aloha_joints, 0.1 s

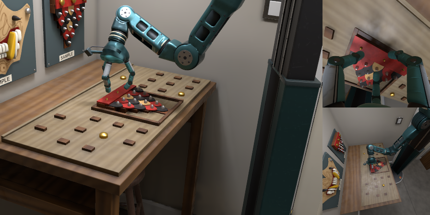R joints 22 20 98 44 -111 109, 475 -84 87, 0 0 -100, -38 -93 0, 67, tips 0 -41 152, 36 21 153, -37 21 153. Torso joints 739. Base. Camera 329 1295 601, -2 -92 -39, -100 -1 7
[0.387, 0.353, 1.710, 0.762, -1.943, 1.902, 0.45, 0.000, -0.041, 0.152, 0.036, 0.021, 0.153, -0.037, 0.021, 0.153, 0.739, 0.000, 0.000, 0.000]

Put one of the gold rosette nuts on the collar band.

[0.388, 0.350, 1.717, 0.764, -1.946, 1.904, 0.45, 0.000, -0.042, 0.152, 0.036, 0.021, 0.153, -0.036, 0.021, 0.153, 0.739, -0.006, 0.000, 0.000]
